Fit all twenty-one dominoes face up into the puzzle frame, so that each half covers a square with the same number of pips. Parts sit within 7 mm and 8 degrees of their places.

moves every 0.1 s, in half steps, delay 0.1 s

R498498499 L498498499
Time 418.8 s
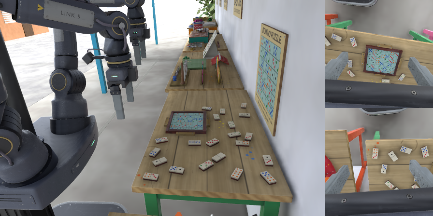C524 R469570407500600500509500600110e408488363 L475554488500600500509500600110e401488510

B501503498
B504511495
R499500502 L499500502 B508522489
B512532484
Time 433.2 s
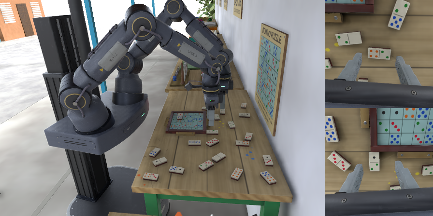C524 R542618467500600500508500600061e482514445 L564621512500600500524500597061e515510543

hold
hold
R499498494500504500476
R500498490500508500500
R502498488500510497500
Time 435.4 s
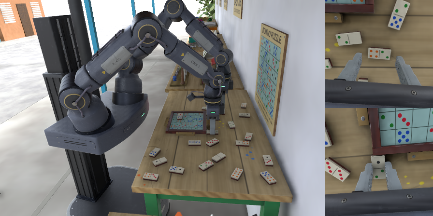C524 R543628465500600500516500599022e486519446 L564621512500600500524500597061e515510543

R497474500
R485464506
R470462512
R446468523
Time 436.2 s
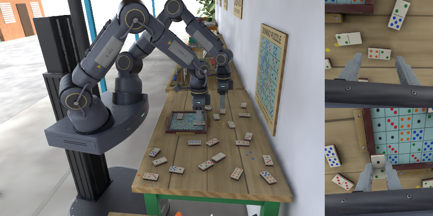C524 R527620471500600500516500599022e475507448 L564621512500600500524500597061e515510543

R472508509
R486504504500502500500
hold
hold
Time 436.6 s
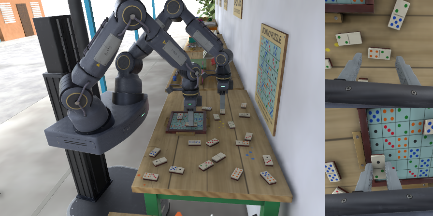C524 R522622473500600500517500599022e474506449 L564621512500600500524500597061e515510543

hold
R499502502 L500510500
R499506502500498500500 L502524501
R499512502 L502530501
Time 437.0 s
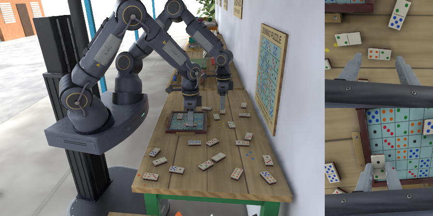C524 R522623473500600500516500599022e475506450 L564624512500600500524500597061e516511542

R498516499 L501526498
R497516497 L500520500
R498510496501500498510 L500512500498502499460
R497504497500500500507 L498504499498502499460
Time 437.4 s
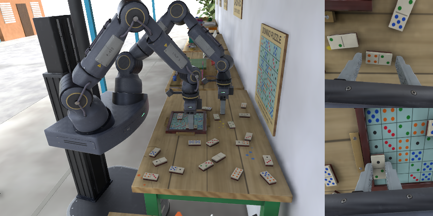C524 R522626473500600500516500599022e476508450 L565628512500600500524500597061e518514542

L497500497500500500460
L498498499501500498460
L497498500501500498490
L497498500500500500490
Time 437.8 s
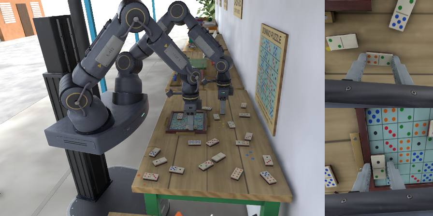C524 R522626473500600500516500599029e477508450 L565628512500600500525500597046e518514542

R498498499 L498496499500500500490
R498490499 L498486499
R500478497 L497474500
R506468492501500498500 L491464498500508500500
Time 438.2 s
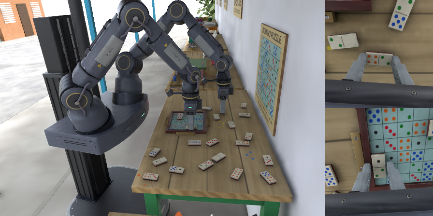C524 R522624473500600500516500599029e476507450 L565626512500600500524500597046e517512542

R518464481500500497532 L487460497500518500500
R535474459499500494500 L475462496500536500500
R553486440499500494500 L464468494500550500500
R567494426499500492500 L455482492500564500500
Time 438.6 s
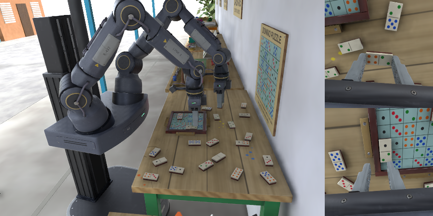C524 R528619467502600500516500599029e474506446 L561619511501600500543500590046e514509544

R574498418498500490500 L449494493500572500500
R580500413498500490500 L447498493500578500500
R579500415499500492500 L448498491500576500500
R580500410499502489500 L447498493502578501500
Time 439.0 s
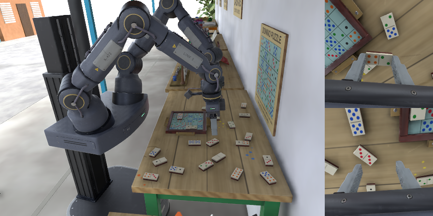C524 R545619449508600499516500599061e479511438 L551618510501600500584500555046e510505549

R579500412499500489500 L445498492502578501500
R579498415498500490500 L445498492500576500500
R581498416498500490500 L447498493500578500500
R575498419498500490500 L447498493500578500500
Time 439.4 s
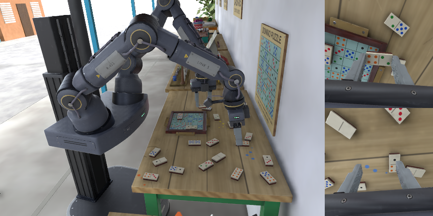C524 R565619428516599497516500599061e486523428 L538618508500600500600500493046e506503553

R567500426498500490500 L446500490499578502500
R555502439499500492500 L446498490499578502500
R542504454499500494500 L447498493500576500500
R529506470499500494500 L445498492500578500500
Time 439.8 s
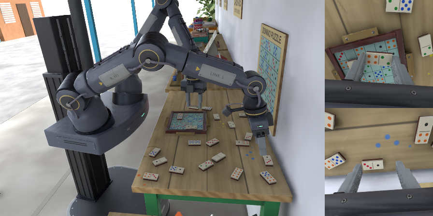C524 R576619415520598497516500599061e490533424 L528618506500600500583500445046e505502555

R517506483 L447500493500578500500
R506502489 L447498493500576500500
R500500497 L449500493500576500500
L449506493500574500500
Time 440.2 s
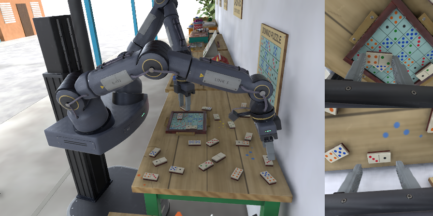C524 R580621412522597497516500599061e492539423 L515618504500600500532500405046e504502556

R499498502 L455512495499564502500e516512500
L463514496499552502500e518514497
L471514495500540500500e516512493
L480510497500526500500
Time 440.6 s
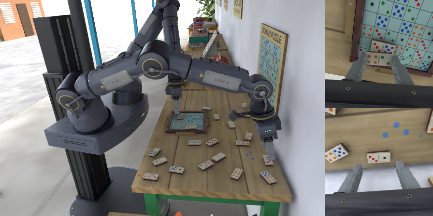C524 R580621412522597496516500599061e492539423 L507621503500600500491500400046e507504555

L487506497500516500500
L493504499500508500500
hold
hold
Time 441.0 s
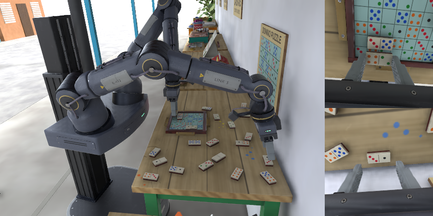C524 R580621412522597496516500599061e492539423 L506622503499600500484500401046e508505555

hold
R497510500 L498502499
R497522500 L498506499
R497530500 L499512502
R499528502 L499518502
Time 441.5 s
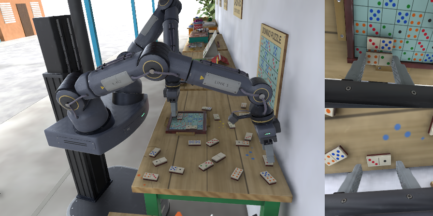C524 R580624412522597496516500599061e493540423 L506623503499600500484500401046e508505554

R497520500 L497516500
R498512499500500500460 L498510499500500497510
R497504500500500500460 L497504500500500497507
R499500502500500500460
